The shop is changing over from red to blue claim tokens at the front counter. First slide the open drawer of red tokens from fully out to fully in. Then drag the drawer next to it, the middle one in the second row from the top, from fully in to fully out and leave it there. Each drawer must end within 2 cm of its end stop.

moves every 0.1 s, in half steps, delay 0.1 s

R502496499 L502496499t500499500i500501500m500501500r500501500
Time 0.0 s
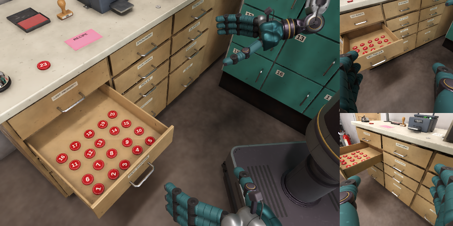C553 R570662471405532501499493600202t500381732i537616735m500616735r463616735e666541526 L538672309459546578591512541202t500620732i537383734m500383734r463383734e646560196

R501500493500498500500t500506500i500494500m500494500r500494500 L500498500t500494500i500506500m500506500r500506500
R500506485497494499500t500511500i500489500m500489500r500489500 L501500502498502501500t500488500i500512500m500512500r500512500
R499514470494488496500t500511500i500489500m500489500r500489500 L502502504494502502500t500489500i500512500m500512500r500512500
R494524453488482492500t500509499i500489499m500489499r500489499 L502504506491504504500t500490500i500511500m500511500r500511500
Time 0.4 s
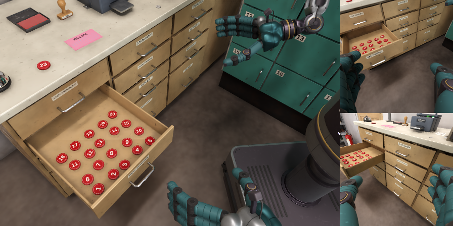C553 R570663468405533498496494600190t500389733i537608735m500608735r463608735e665541526 L538673309459547578591513540190t500611732i537393735m500393735r463393735e645560196

R490532439485478489500t500507499i500489499m500489499r500489499 L503508507486506503500t500493500i500511500m500511500r500511500
R487540432482474488500t500506500i500489500m500489500r500489500e452506494 L502510510484506502500t500494500i500511500m500511500r500511500
R483544431479472487500t500506500i500488500m500488500r500488500e449510493 L503512512484506502500t500494500i500511500m500511500r500511500
R478548437478472488500t500508500i500487500m500487500r500487500e445514492 L505514511484506504500t500493500i500511500m500511500r500511500
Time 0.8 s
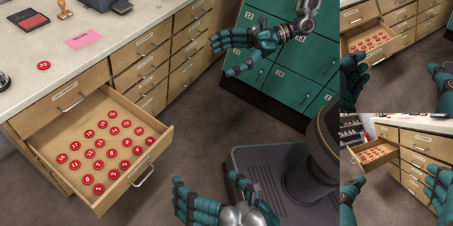C553 R568671456409537481481505598170t500397732i537595734m500595734r463595734e658542526 L538675311460552575592518536170t500603733i537405735m500405735r463405735e641556198

R473548444475474487500t500508500i500488500m500488500r500488500e439522488 L505512511484506504500t500492500i500504500m500504500r500504500
R468550453474478485500t500509499i500488500m500488500r500488500 L509516511484506502500t500491499i500504500m500504500r500504500
R461546464472484485500t500509499i500487500m500487500r500487500 L507514512484508502500t500491499i500504500m500504500r500504500
R459548474471490486500t500510500i500488500m500488500r500488500 L507516512484508502500t500497500i500500499m500500499r500500499
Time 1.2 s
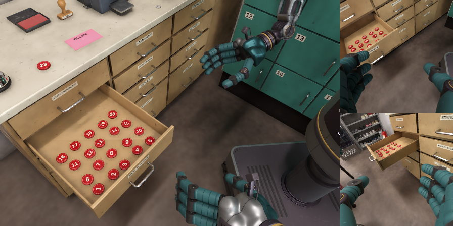C553 R560683442419537454464530588143t500407732i537579734m500579734r463579734e646549524 L539680314462560570593525528150t500592732i537414735m500414735r463414735e635552200

R455546486469496487500t500511500i500489500m500489500r500489500 L508518514484508502500t500495501i500505500m500505500r500505500
R454540498469502487500t500512500i500495500m500495500r500495500 L508516514484506504500t500499500i500501500m500501500r500501500
R453536506471510488500t500512500i500496500m500496500r500496500 L507518512484506504500t500496499
R453532513473516487500t500512500 L508518514484508502500t500492500i500504500m500504500r500504500
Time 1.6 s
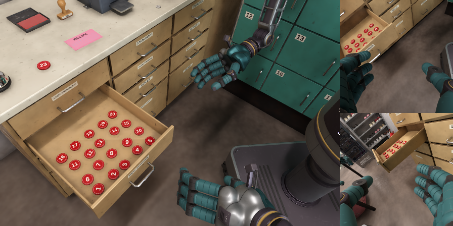C553 R550694439424531443465555576120t500419732i537567734m500567734r463567734e634561520 L540684316463567564593531520143t500588733i537417735m500417735r463417735e628548204

R455528516474520489500t500504500i500499500m500499500r500499500 L508518514484508502500t500484500i500509500m500509500r500509500
R457524522474524489500t500506500i500495500m500495500r500495500 L508518514484506502500t500499500i500501500m500501500r500501500
R462522524476526488500t500502500i500499500m500499500r500499500 L508520514484506502500i500496500m500496500r500496500
R465518525478528489500t500505500 L507520517484508502500
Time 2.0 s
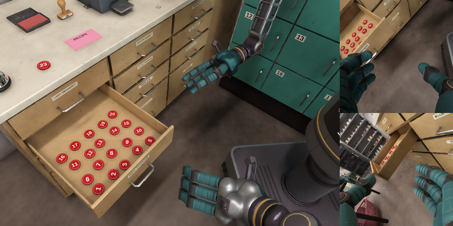C553 R540700443419525447480573565109t500427732i537564734m500564734r463564734e631573517 L541690320464573558593536512130t500580732i537422735m500422735r463422735e619544209

R465516525478528489500t500505500i500499500m500499500r500499500 L506522515484508502500t500504500i500497500m500497500r500497500
R467512525478530489500t500512500i500495500m500495500r500495500 L506522515482506503500
R469510524478530489500t500502500i500500501m500500501r500500501 L504520516482506503500
R471510523478530489500i500502500m500502500r500502500 L505520517484508502500
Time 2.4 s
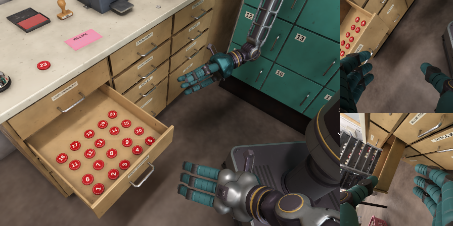C553 R532704449412523459498585552099t500435732i537562734m500562734r463562734e634581516 L542695323465578551592540502139t500585732i537417735m500417735r463417735e609541216

R472508522481532491500 L503522518484508502500
R473506520481532491500 L501522519484506502500
R476506516480530489500 L499520520484506502500
R477504518480530489500 L499520518482506503500
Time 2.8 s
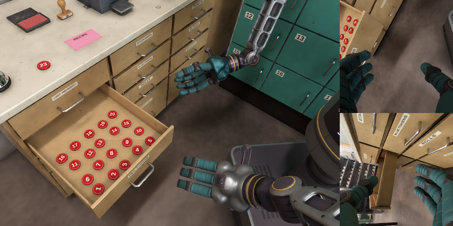C553 R525707454406524475514592536104t500433732i537565735m500565735r463565735e638588515 L542701327465583544590542493140t500585732i537417735m500417735r463417735e599539227

R478502515480530489500 L497520519482506503500
R478502515480530489500 L495520519482506503500
R477502514480530489500 L493520520484506502500
R479502511480530489500 L491520521484508502500
